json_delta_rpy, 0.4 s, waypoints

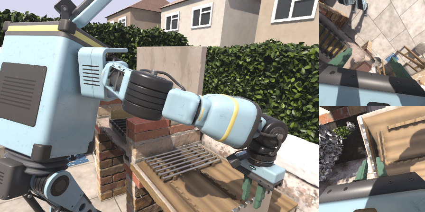R -15 -771 128, 0 0 -100, 57 82 0, 25. L 342 308 400, 0 0 -100, 0 100 0, 110. Base. Camera -538 -707 506, 89 39 -26, 41 -91 5

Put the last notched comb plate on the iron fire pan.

{"right": {"position": {"x": 0.3, "y": 0.0, "z": -20.7}}, "left": {"position": {"x": 0.0, "y": 0.2, "z": 0.0}}}
